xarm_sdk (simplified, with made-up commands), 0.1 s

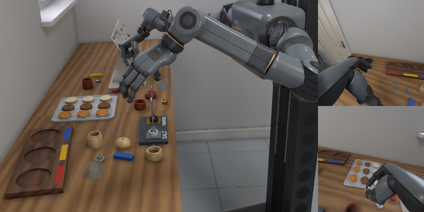R 510 -342 1049, 11 40 -91, 89 -45 -9, 1, tips 17 33 124, 24 57 125, 6 44 68, -13 42 60. L 599 338 1205, 15 -43 -89, -91 -41 5, 96, tips 17 13 122, 29 -106 123, 6 -107 125, -18 -107 121. Base. Camera 800 1387 1610, -21 -89 -41, -97 25 -6
right.set_servo_cartesian([510.4, -342.0, 1048.8, -174.4, -23.9, 60.7])
right.set_gripper_position(6)
right.move_thumb(16.7, 32.9, 123.5)
right.move_index(24.3, 56.5, 125.2)
right.move_middle(5.6, 43.8, 67.8)
right.move_ring(-13.4, 41.7, 59.6)
left.set_servo_cartesian([599.4, 337.7, 1205.3, 176.7, -26.9, -64.1])
left.set_gripper_position(850)
left.move_thumb(16.9, 12.7, 122.0)
left.move_index(29.1, -106.0, 123.5)
left.move_middle(5.6, -106.9, 124.6)
left.move_ring(-18.0, -107.0, 121.0)
base.move(0.0, 0.0, 0.0)

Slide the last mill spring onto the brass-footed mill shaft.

right.set_servo_cartesian([507.1, -303.0, 1052.6, -174.3, -24.4, 70.2])
right.set_gripper_position(0)
right.move_thumb(17.7, 37.6, 122.5)
right.move_index(23.3, 50.5, 123.2)
right.move_middle(5.6, 43.8, 67.9)
right.move_ring(-13.5, 41.7, 59.7)
left.set_servo_cartesian([599.7, 337.5, 1205.1, 176.7, -27.0, -64.1])
left.move_thumb(16.8, 12.6, 122.0)
